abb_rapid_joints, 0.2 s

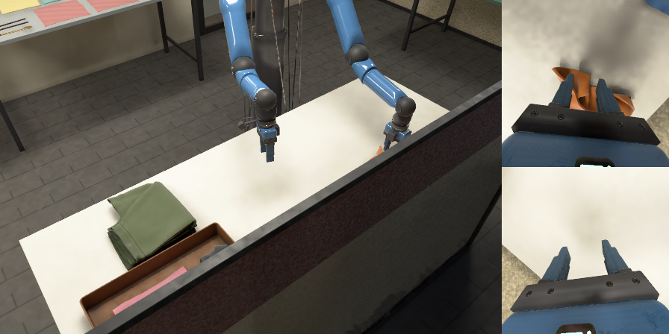R joints -5 32 76 0 -98 -91, 652 -169 172, 17 1 -99, -98 -9 -17, 60. L joints 18 34 52 0 -86 -79, 600 379 55, 0 -1 -100, 87 49 -1, 43. Torso joints 757. Base. Camera 1816 -439 1246, -71 13 -69, 18 98 0
T_ROB_R: MoveAbsJ [-4.7,31.8,75.8,0.0,-97.8,-90.8], vmax, fine, tool0;
T_ROB_R: g_MoveTo 60.4;
T_ROB_L: MoveAbsJ [17.6,33.7,51.8,0.3,-85.9,-78.5], vmax, fine, tool0;
T_ROB_L: g_MoveTo 42.9;
Set_torso [757.0];
Set_base [0.0,0.0,0.0];

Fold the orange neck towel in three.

T_ROB_R: MoveAbsJ [-4.7,31.7,76.0,0.1,-97.9,-90.8], vmax, fine, tool0;
T_ROB_L: MoveAbsJ [17.6,36.0,43.5,0.4,-80.3,-78.6], vmax, fine, tool0;
